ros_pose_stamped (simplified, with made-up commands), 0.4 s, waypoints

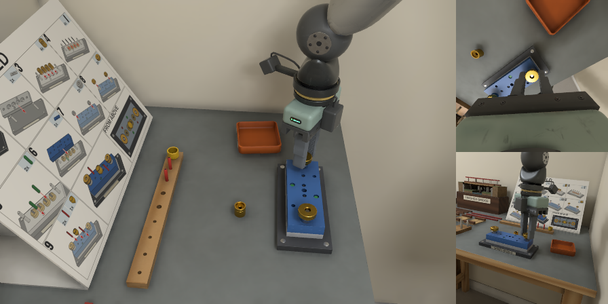R 464 -236 65, 0 0 -100, -50 -86 0, 27. Base. Camera 546 321 532, 7 -76 -64, -100 -9 0
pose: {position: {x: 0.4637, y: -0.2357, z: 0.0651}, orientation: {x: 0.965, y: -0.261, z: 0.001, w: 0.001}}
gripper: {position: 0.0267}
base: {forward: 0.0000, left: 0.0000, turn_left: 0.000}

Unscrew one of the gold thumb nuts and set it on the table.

pose: {position: {x: 0.4645, y: -0.2364, z: 0.0651}, orientation: {x: 0.977, y: 0.214, z: 0.001, w: 0.000}}
gripper: {position: 0.0000}
base: {forward: 0.0000, left: -0.0001, turn_left: 0.000}
